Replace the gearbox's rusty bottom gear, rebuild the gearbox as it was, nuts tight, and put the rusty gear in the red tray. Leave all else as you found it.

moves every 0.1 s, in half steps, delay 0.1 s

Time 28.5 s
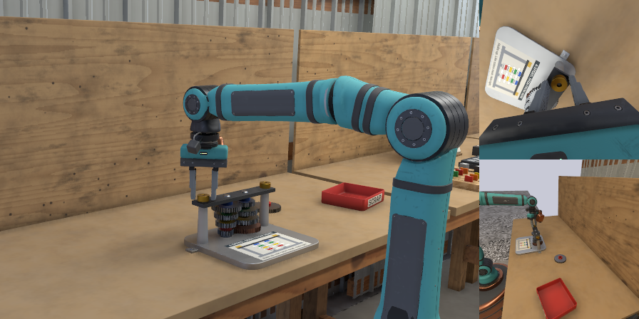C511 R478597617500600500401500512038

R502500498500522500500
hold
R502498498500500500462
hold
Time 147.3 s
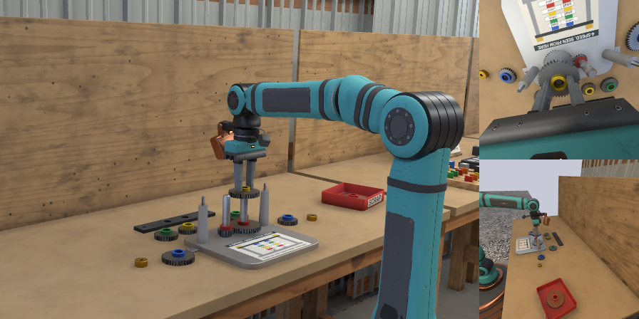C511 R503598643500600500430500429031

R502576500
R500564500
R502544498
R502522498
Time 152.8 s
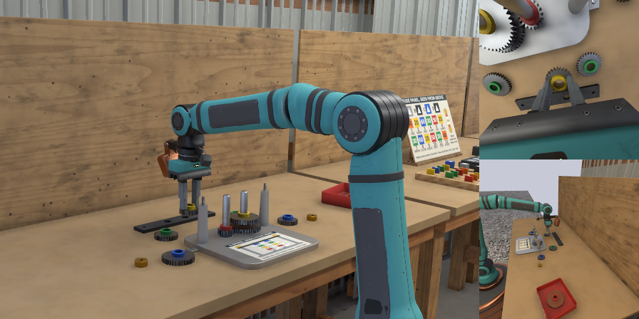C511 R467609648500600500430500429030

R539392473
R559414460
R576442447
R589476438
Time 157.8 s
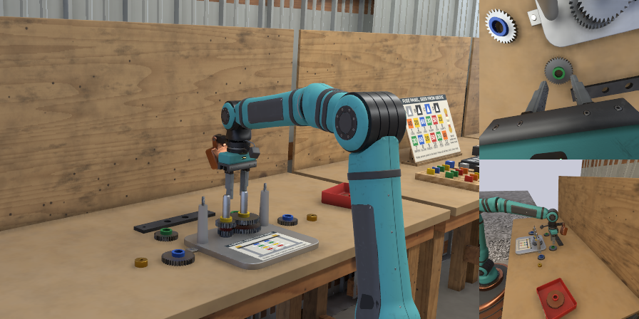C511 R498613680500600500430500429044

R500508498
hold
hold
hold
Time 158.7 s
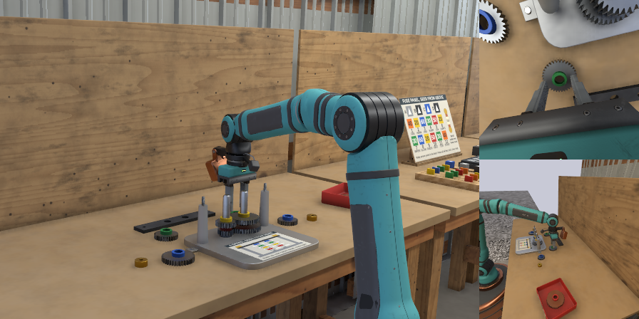C511 R498621681500600500430500429044

R500510498
hold
hold
hold
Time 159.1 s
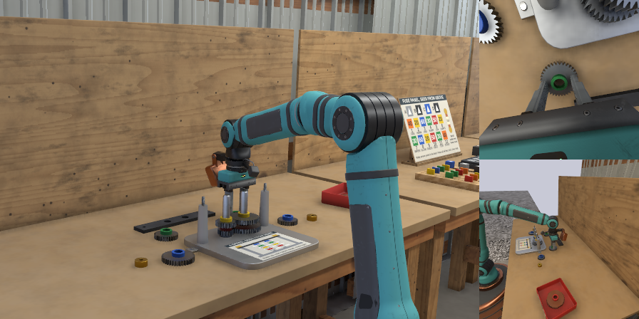C511 R498625681500600500430500429044

R502498498500500500460
R502498498500500500460
R502498498500500500468
hold
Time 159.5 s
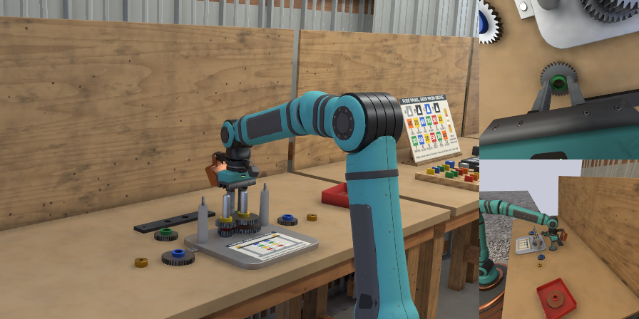C511 R498625681500600500430500429031

R502488498
R500470498
R501438496
R501402492
R502376486
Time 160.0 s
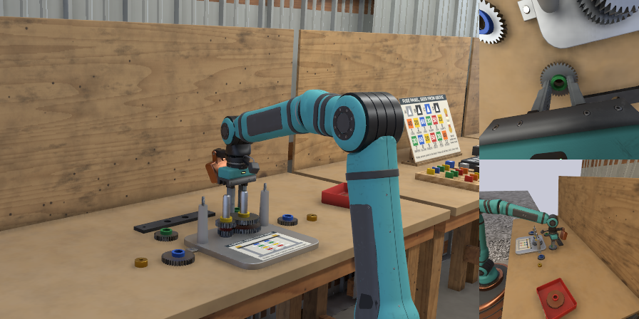C511 R498622681500600500430500429031

R503366477
R505372461
R508382440
R509408416
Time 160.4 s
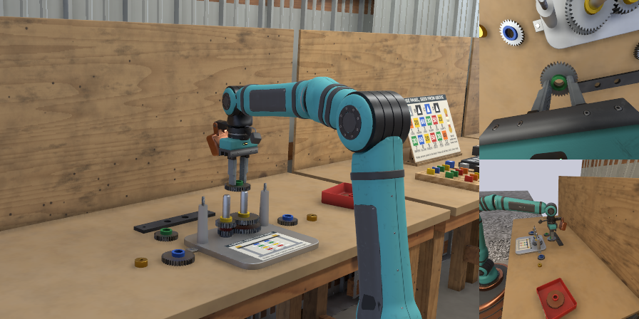C511 R498598677500600500430500429031

R512440393
R514474379
R517498373
R515514387
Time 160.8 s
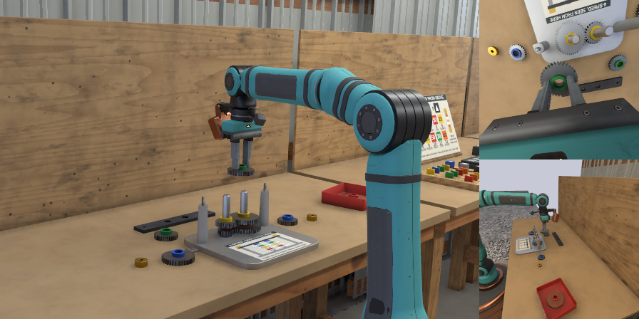C511 R500586660500600500430500429031

R511526418
R506526455
R504516481
hold
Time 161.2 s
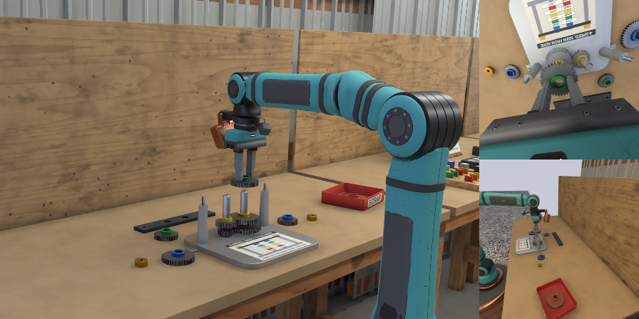C511 R503590643500600500430500429031

hold
hold
hold
R500504500
R500512500
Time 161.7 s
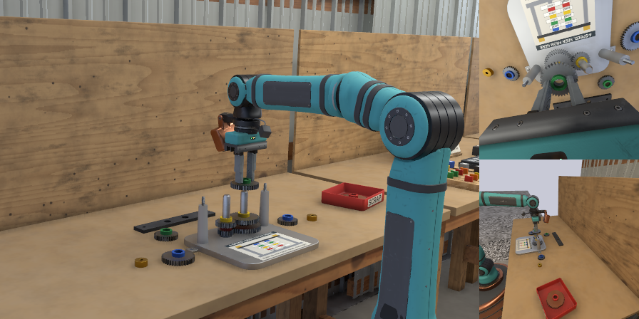C511 R503591643500600500430500429031

R500522500
R502524498
R502530498
R502536498
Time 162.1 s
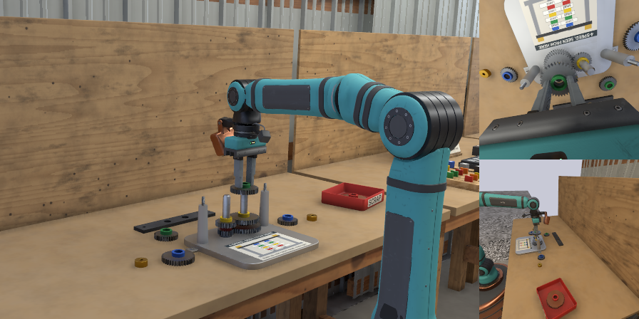C511 R503594643500600500430500429031

R502544498
R500546498
R500542500
R500532500
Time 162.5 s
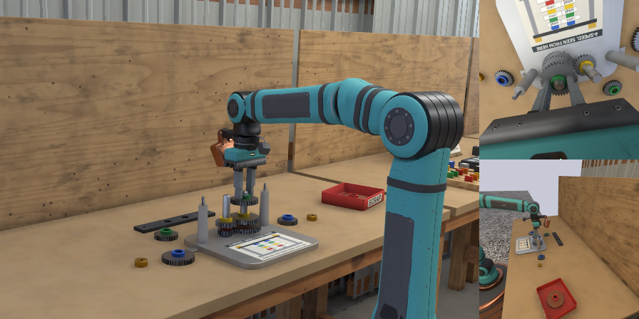C511 R503603643500600500430500429031

R502522500
R502512500
R500504500
R500500498
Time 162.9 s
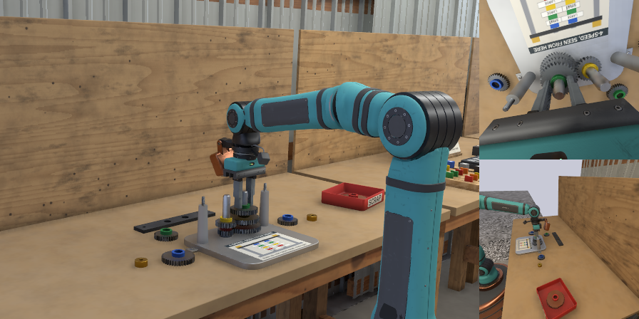C511 R503608643500600500430500429031

hold
hold
R502502500500498500513
hold
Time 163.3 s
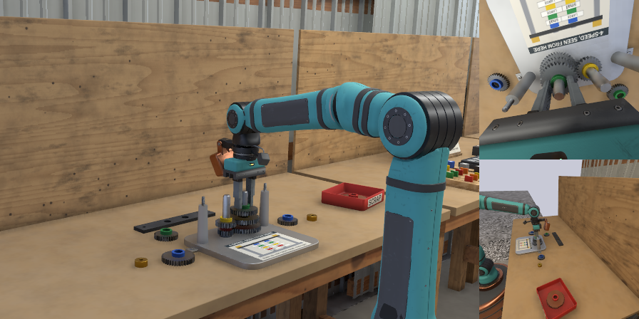C511 R503608643500600500430500429031

hold
hold
R502488498
R500474498
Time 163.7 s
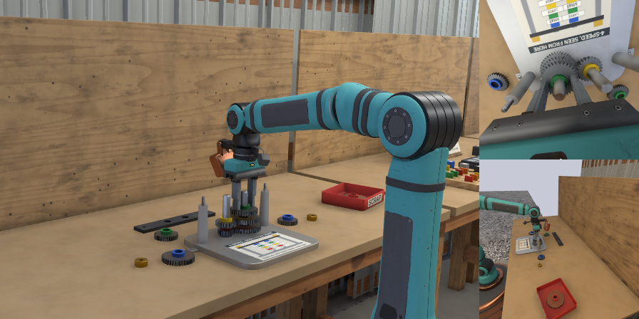C511 R503609643500600500431500428044

R500450498
R500428498
R483420494
R452428490
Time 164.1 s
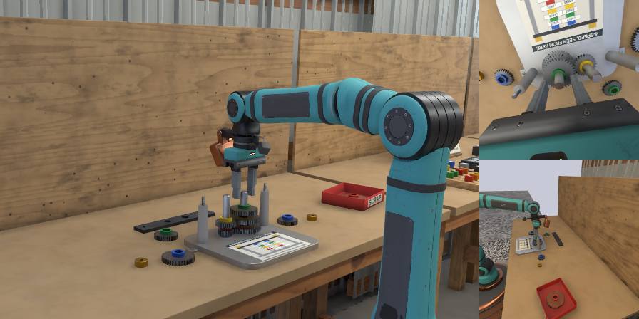C511 R502599643500600500431500428044

R417448485
R397470484
R386488481
R382496479
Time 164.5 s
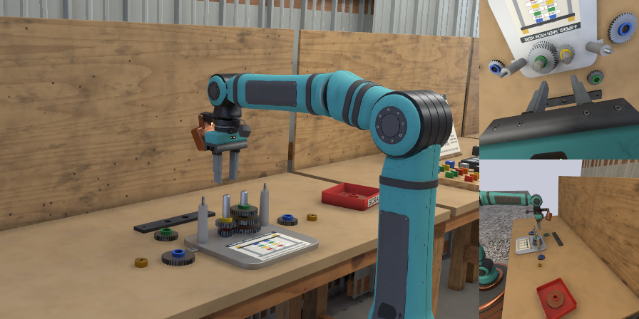C511 R488591641500600500431500428044

R382502479
R384510479
R395532482
R409558484
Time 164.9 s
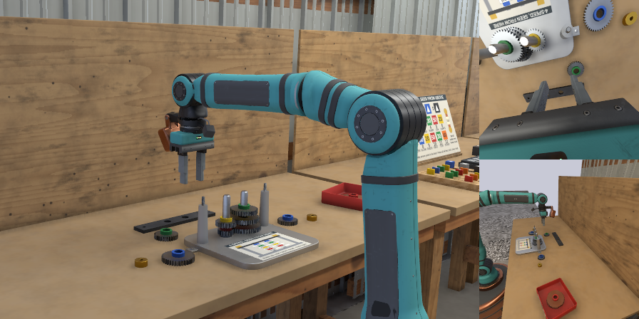C511 R466592637501600500431501428044

R432584487
R453602492
R473600496
R488584498
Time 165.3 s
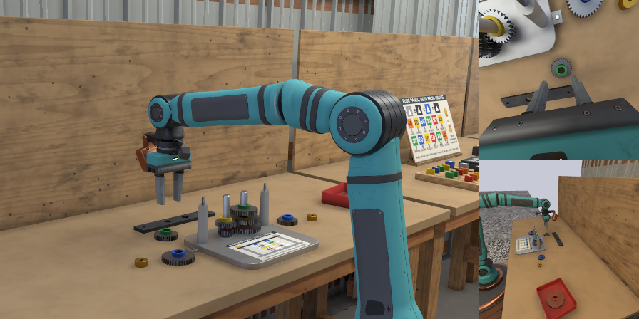C511 R454607635501600500431500428044

R498554498
R502526498
hold
hold
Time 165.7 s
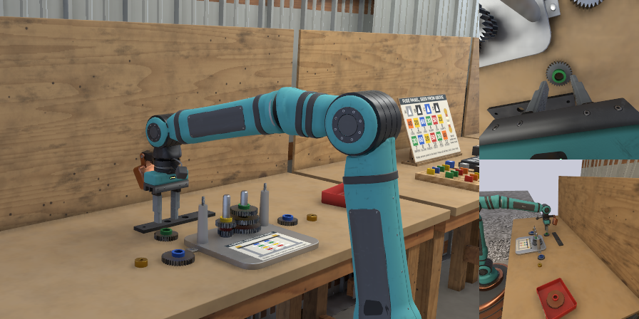C511 R453617635500600500431500428044

hold
R502516500
R502534500
R500542500
R500532498
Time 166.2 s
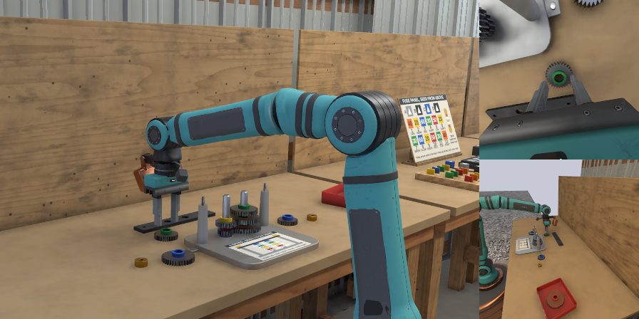C511 R453620635500600500431500428044

R502520498
R502510498
R502504500
hold
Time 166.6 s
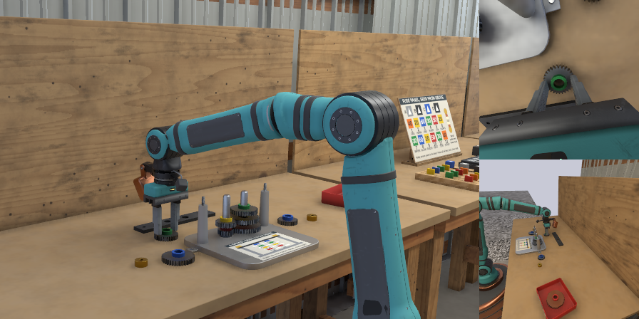C511 R453624635500600500431500428044

R502500500500502500460
R502498498500502500460
R502498498500500500467
hold
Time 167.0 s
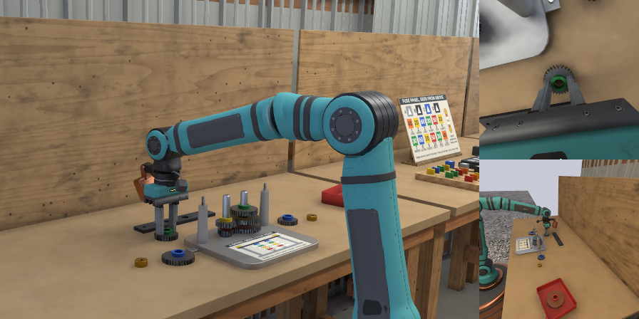C511 R453625635500600500430500429030

R500494500
R502480500
R502456500
R506418497
R510386499
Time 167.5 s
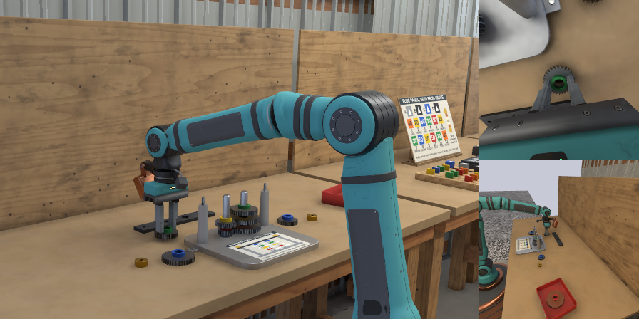C511 R453622635500600500430500428031

R520370497
R532368496
R550380493
R571394490
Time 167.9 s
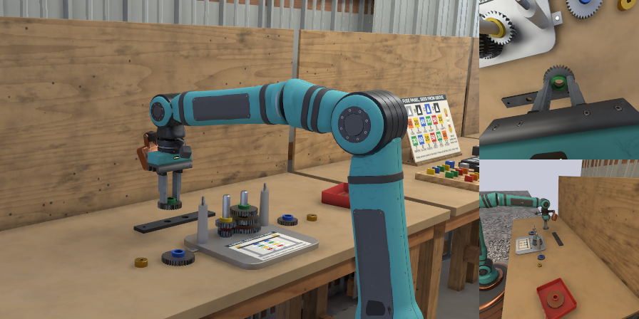C511 R456601635500600500430500428031

R597426489
R615458487
R627488487
R625508485
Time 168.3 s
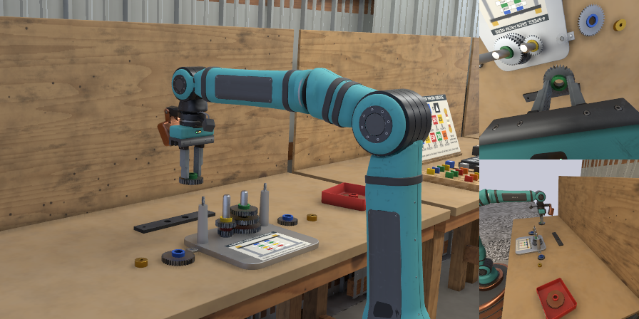C511 R471586633500600500430500428031

R599522489
R565532491
R532524496
hold
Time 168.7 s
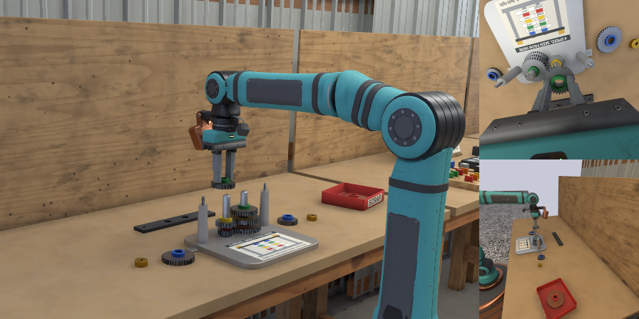C511 R489589631500600500430500428031

R504500497
hold
hold
R502504500
R500510500
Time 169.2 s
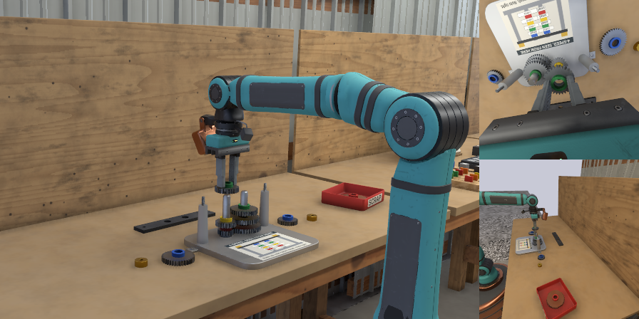C511 R491591631500600500430500428031

R500520500
R502524498
R502532498
R502536500
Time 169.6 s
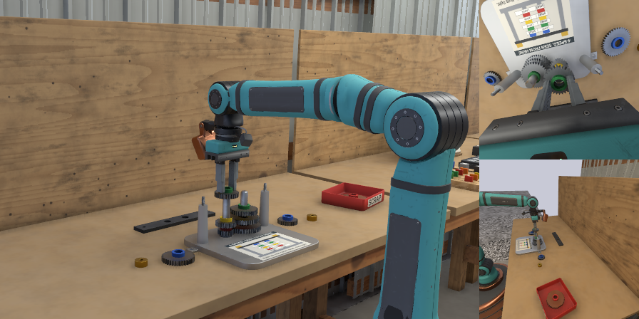C511 R491596631500600500430500428031

R500544500
R502548500
R502542498
R502534498
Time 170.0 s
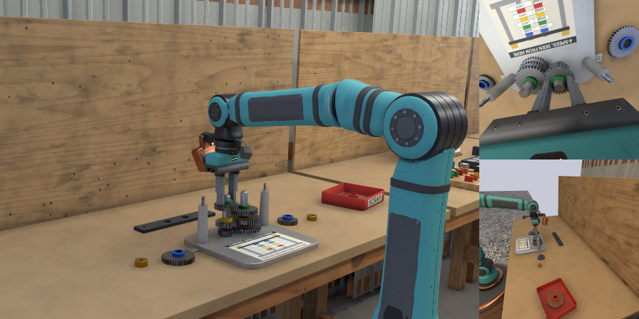C511 R491604631500600500430500428031

R502522498
R500514500
R500506500
hold
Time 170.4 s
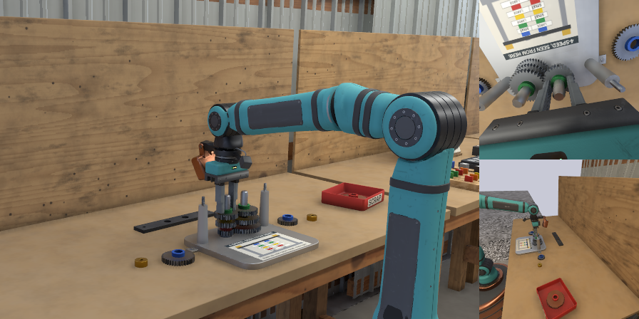C511 R491608631500600500430500428031

hold
R502500498502502502513
hold
hold
R502498500500500500500
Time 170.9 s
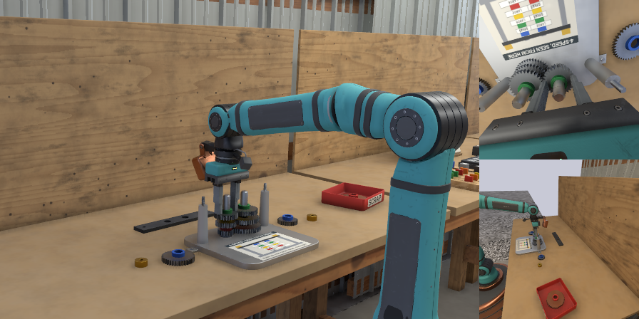C511 R491609631500600500430500429044

R502490500
R502474498
R502450498
R500428498
